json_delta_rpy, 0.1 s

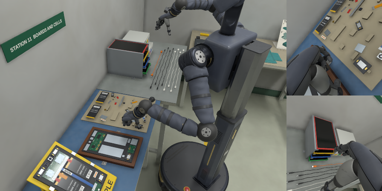R 504 -38 429, 0 0 -100, 100 0 0, 96, tips 15 -12 123, 21 106 124, 4 106 125, -13 107 122, -28 104 102. L 238 449 58, -7 -2 -100, -96 -28 8, 32, tips 15 -14 109, 15 -80 110, 6 -44 74, -10 -40 66, -22 -39 59. Base. Camera -428 1020 957, 57 -55 -61, -67 -74 5

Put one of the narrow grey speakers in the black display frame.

{"left": {"position": {"x": 17.1, "y": -12.1, "z": 0.3}, "rotation": {"roll": 0.2, "pitch": -0.5, "yaw": -2.0}}}
